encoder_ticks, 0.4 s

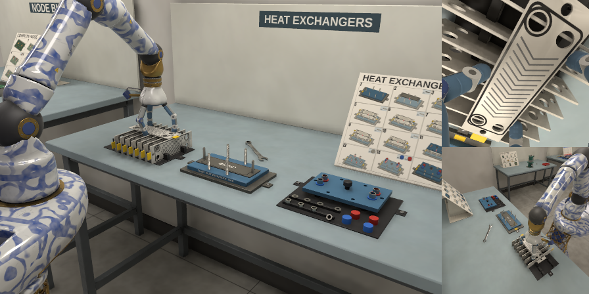R joints 23 34 11 93 -7 55 15, 536 -123 69, -2 2 -100, 91 -41 -3, 97, tips 0 -38 147, 57 33 146, -56 34 146. Torso joints 504. Base. Camera -675 -660 496, 91 23 -35, 24 -97 -1
2307,2438,2174,3104,1971,2677,2218,97,0,-38,147,57,33,146,-56,34,146,504,0,0,2048

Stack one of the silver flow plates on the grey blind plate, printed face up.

2307,2430,2174,3100,1973,2688,2217,82,0,-29,145,57,32,146,-57,33,146,504,0,0,2048
